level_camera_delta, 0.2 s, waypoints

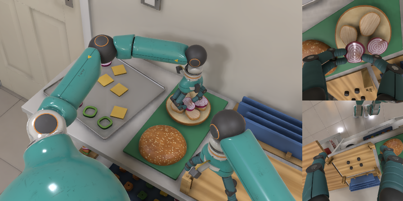R 185 885 521, 0 100 0, -63 0 78, 126, tips 0 -75 146, 12 74 147, -12 74 147. L 174 1083 965, -1 100 0, 87 1 49, 33, tips 0 29 130, 12 -21 132, -12 -20 131. Base. Camera 1168, 3 74 67, 100 -4 0

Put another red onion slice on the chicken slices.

R500500500 L520515490500504499485t500497499i500503499m500503498
